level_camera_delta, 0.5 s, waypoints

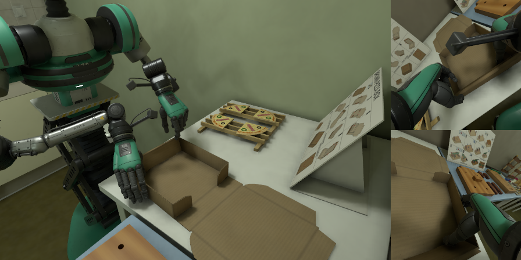R -173 497 549, 19 98 -6, 20 -10 -97, 96, tips 15 -9 122, 21 106 124, 4 106 125, -13 107 121, -28 104 102. L -98 429 722, -8 99 7, -68 -11 73, 23, tips 15 -20 124, 15 -73 125, 6 -44 74, -10 -40 66, -21 -39 59. Base. Camera 1317, -2 50 86, 100 4 0

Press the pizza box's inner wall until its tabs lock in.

R499506500498500500500t497501500i500499501m500500499r500499500l500500500 L497501502501496500499t500500500i500500500r500500500l500500500 B500500500
